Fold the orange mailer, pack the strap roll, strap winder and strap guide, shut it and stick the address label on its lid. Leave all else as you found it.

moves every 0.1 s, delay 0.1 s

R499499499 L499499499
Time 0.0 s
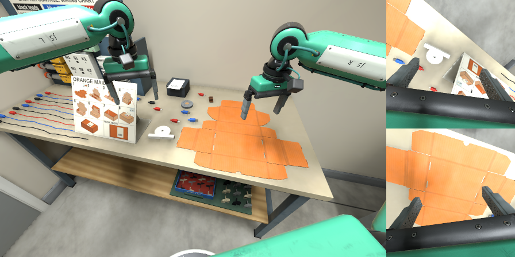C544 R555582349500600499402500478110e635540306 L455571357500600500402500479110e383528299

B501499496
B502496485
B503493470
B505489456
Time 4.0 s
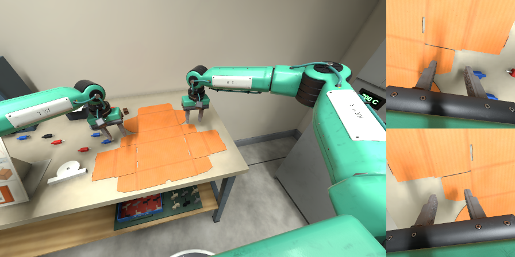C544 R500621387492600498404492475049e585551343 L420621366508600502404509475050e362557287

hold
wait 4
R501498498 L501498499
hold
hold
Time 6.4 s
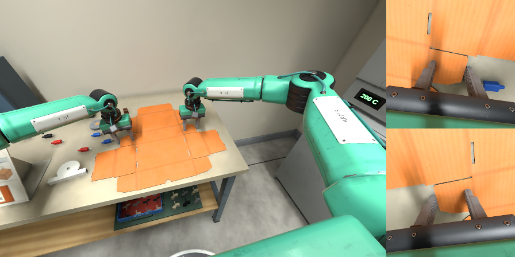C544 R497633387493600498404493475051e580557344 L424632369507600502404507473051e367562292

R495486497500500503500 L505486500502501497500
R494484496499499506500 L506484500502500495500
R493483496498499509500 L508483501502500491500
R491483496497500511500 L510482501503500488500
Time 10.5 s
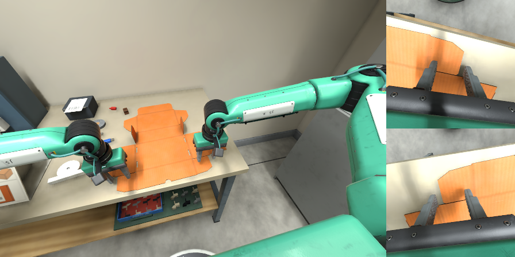C544 R512628339492600499404492474050e606550334 L435628319509600503404509474048e351556273

R500512499 L501512500
R500505499 L500506499
hold
hold
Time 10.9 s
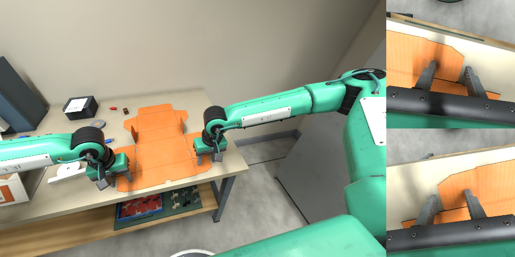C544 R512633339492600499404492474050e605552335 L436632319508600503404508474050e351559274

R497502497499500501500 L503502499500501499500
R494500496 L505500499
R492499495e494498503 L507500500
R492498496 L507499500
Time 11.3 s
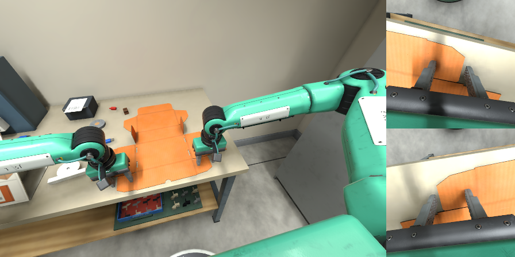C544 R511633338493600498404493474051e603551336 L437632319507600502404508474052e352559275

R495495497 L505495500
R497491498 L504491500e502494502
R496487498499500503500 L505487500501500497497
R495485498499500506500 L506485501502500494500
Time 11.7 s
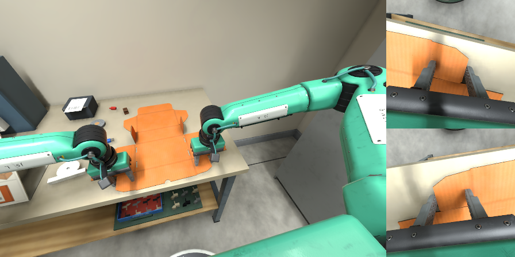C544 R510631337493600498404492475052e603550336 L438630319507600502404508474053e352556275

R493483497498499509500 L508484501503500491500
R492482497497499511500 L510483502503500489500
R490482497496500513500 L511482502504500487500
R488484496496500515500 L513483503504500485500
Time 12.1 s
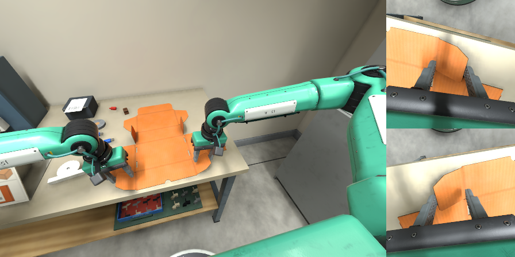C544 R508624337483598495405483475052e608550333 L439624320517598505405518475052e350556271

R486485495496500515500 L515485504504500485500
R485487495496500515500 L516487504504500485500
R483489494496500515500e508508495 L518489505505500485500
R482492494496500515500 L519492505505500485500
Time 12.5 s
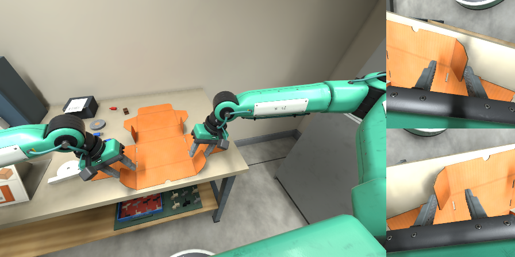C544 R504617336464593491410463476051e614552330 L444616321536593510410537476050e346558265

R480495494496499514500 L520496505504500486500
R480499493496500512500 L520500505503500488500
R479505493497500508500 L521505506502500492500e505506510
R479510493499500503496 L521510506501500497497
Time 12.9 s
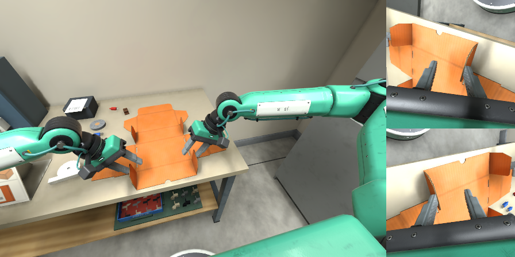C544 R496613334447584486419445478049e616556329 L452612323553584514419555478048e345562264

R481512495500500500500 L519512505500500500500
R485513495502500497490 L515513502499500503489
R488517495503500492500e473495515 L512518502499500508500
R490521496503500489500e468493516 L511521502498500512500
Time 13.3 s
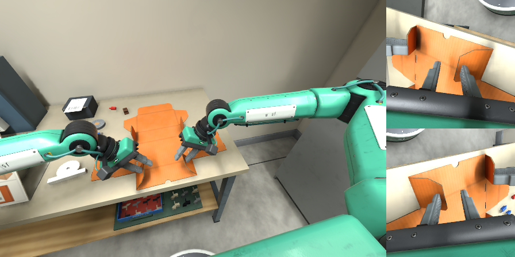C544 R488619332447584486419446478035e608558334 L460618325553584514419555478034e350563271

R492524497504500487500e464492516 L508523502496500514500
R495523498504500486500e465496514 L506523501496500514500
R497514498503500491500e477497509 L503515500498500509500
R499506499e491501503 L501506499
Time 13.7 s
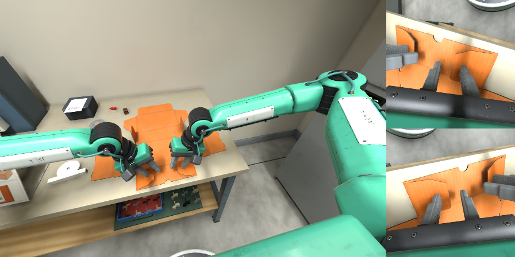C544 R484628331465593490410463476035e593554341 L463628326535593509410537476034e359562285

L501505499
hold
L501504499
R501501499 L499501499
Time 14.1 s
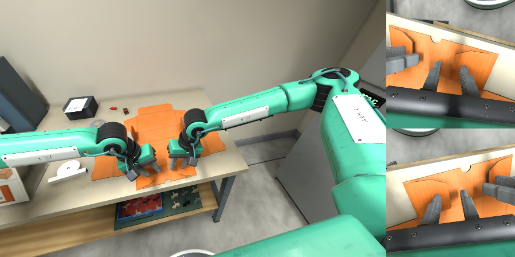C544 R484629331468594492409467475035e591554342 L463629327532594509409533476034e361561287

R510486500500500498500 L488485498498500503500
R521472499501500494503 L473470499497500508507
R532473490503500491500 L463474509497500511500
R537485479504500489495 L460489523498500513540
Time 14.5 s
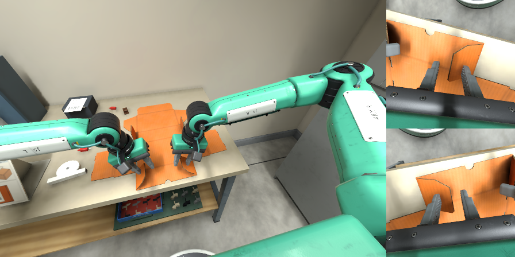C544 R490622330474596493407473475037e594549340 L456621327524597506406525475040e359556284

R534497473503500489500e506484495 L465501538501500515500e511487511
R528503472502500489476 L473510546504499515540e517490519
R518505482503500489500 L481520542505499514529
R509505495503500489490 L487528533505500511500
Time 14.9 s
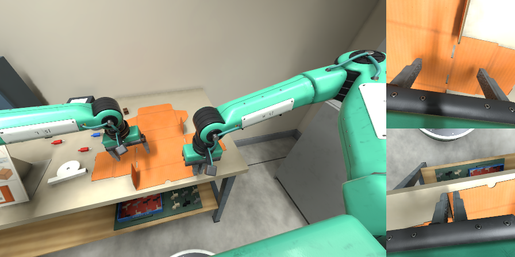C544 R504622319492600498404492474004e595541338 L441625346501600510403503474109e364551290

R502507503502500492500 L493525518504500506500
R499509506501500496500 L498516505
R499506504 L501507500
hold
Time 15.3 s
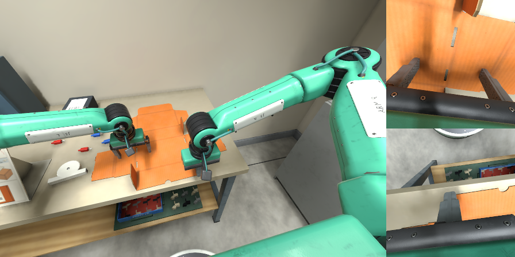C544 R505625321500600500403500474000e591541340 L439632351496599513403499474109e367554292

L501503499500500501500
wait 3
R500499502 L500509499
R499499505 L500515499
R498500507 L500516499
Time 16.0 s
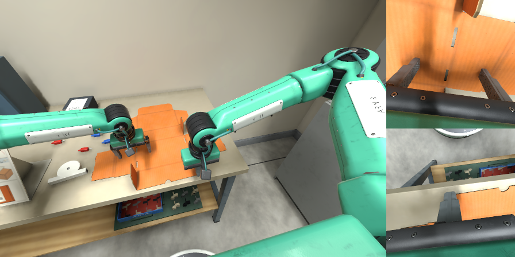C544 R504625322500600500403500474000e591542340 L439632351496599514403500474108e367555293

R498500508
R497496510
R497492512499500499500
R496489515499500499500
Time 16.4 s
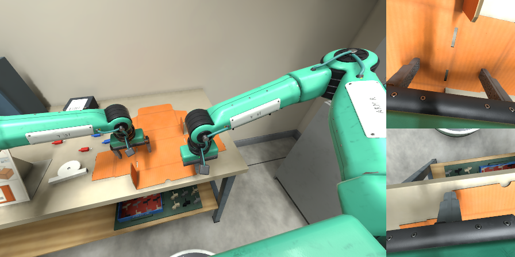C544 R503624326500600499403500474000e590542341 L439632352496599514403500474108e367555293

R495487517499500500500
R495487519498500500500
R495488521
R494491523499501499500e495494500
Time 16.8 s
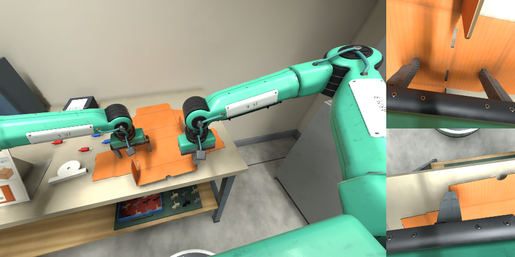C544 R502619331501600496404500474000e590540341 L439632352496599514404500472109e367555294

R493495524499501499500
R493499525499500500500
R494503524498500500500
R495508522
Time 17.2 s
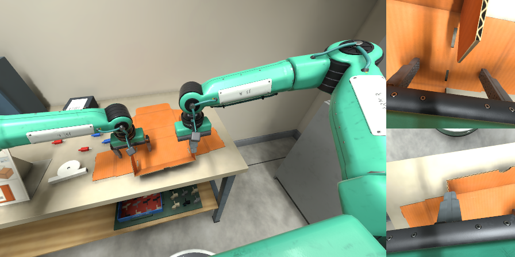C544 R499614340502600493403500474000e588538341 L439632353496599515404500472109e367555294

R496511519499500499500 L500516497500502502500
R497513514 L500515497507502504500
R498514510498499499500 L499515497514502506500
R500513505 L499515497518502507500
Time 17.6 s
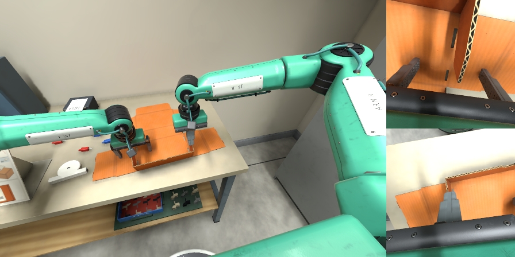C544 R497614348502600492403500475000e586540342 L439632353494598520404500472109e367555293

R502510502 L499515497517502507500
R501501503 L500516497509502505500
R498491510498500499510
R493489524494500499509e485500504
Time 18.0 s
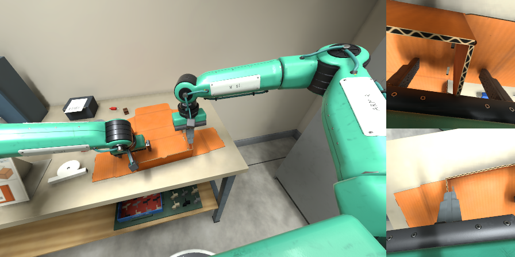C544 R497614350503599490403500474000e585540342 L439631353489591541404500473109e365554292

R490493536490500497506e475504507 L500516495503501502500
R489498540489500496500
R488500540488500497509
R487501541488500497500
